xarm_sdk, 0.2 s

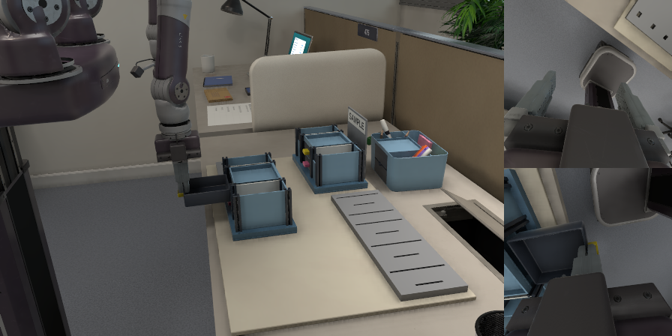R 261 -5 96, 1 1 -100, -100 0 -1, 2. L 241 340 176, -1 -1 -100, 34 -94 1, 94. Base. Camera 289 -984 534, 12 91 -39, 99 -16 -5
right.set_servo_cartesian([261.5, -5.3, 96.5, -179.3, 0.4, -90.1])
right.set_gripper_position(17)
left.set_servo_cartesian([241.0, 340.1, 176.3, 179.7, 0.6, 20.1])
left.set_gripper_position(850)
base.move(0.0, 0.0, 0.0)

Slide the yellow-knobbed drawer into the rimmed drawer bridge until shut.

right.set_servo_cartesian([268.6, -5.7, 96.8, -179.3, 0.3, -90.1])
right.set_gripper_position(0)
left.set_servo_cartesian([241.1, 340.0, 176.3, 179.7, 0.5, 20.1])
base.move(-0.1, 0.0, 0.0)
